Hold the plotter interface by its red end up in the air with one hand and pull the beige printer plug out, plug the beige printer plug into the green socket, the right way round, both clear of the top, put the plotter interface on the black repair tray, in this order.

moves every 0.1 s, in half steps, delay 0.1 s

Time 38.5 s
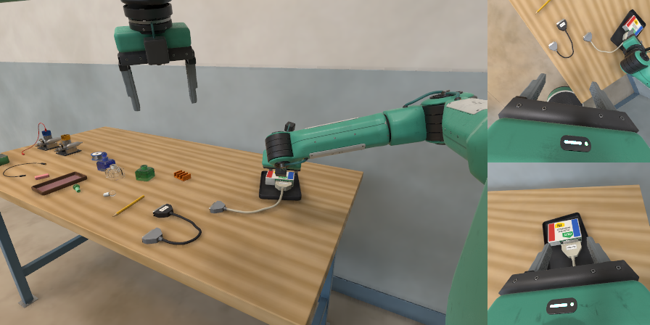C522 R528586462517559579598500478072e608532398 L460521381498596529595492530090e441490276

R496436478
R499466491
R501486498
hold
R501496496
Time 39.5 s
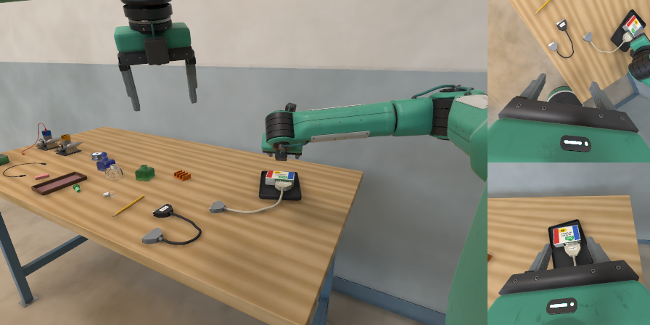C522 R528577460518559579598500478072e609530398 L460521381498596529595492530090e441490276

hold
hold
hold
hold
hold
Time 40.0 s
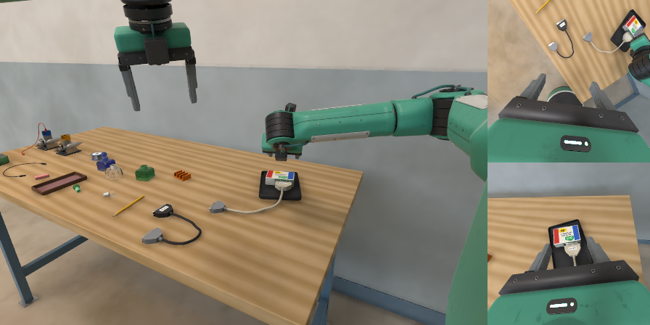C522 R528577460518559579598500478072e609530398 L460521381498596529595493530090e441490276

done
